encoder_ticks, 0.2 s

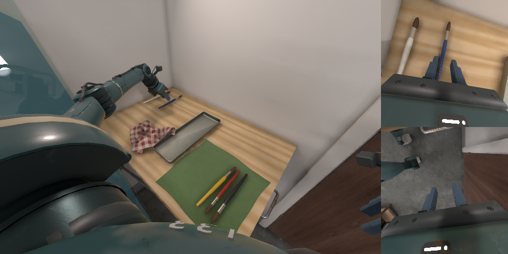R joints 70 46 -67 111 80 -103 -28, 427 -196 936, 0 -1 -100, 100 -2 0, 36. L joints 62 58 -54 38 89 -58 -33, 589 615 876, 54 -4 -84, -6 -100 1, 30. Torso joints 375. Base. Head 38 42. Camera 95 52 1310, 59 46 -67, 62 -79 0
2850,2576,1286,3310,2960,876,1727,36,2756,2709,1435,2481,3064,1389,1676,30,375,0,0,2048,2481,2525

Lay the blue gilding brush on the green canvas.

2850,2576,1286,3310,2960,876,1727,36,2760,2704,1434,2473,3060,1390,1674,30,375,0,0,2048,2480,2525
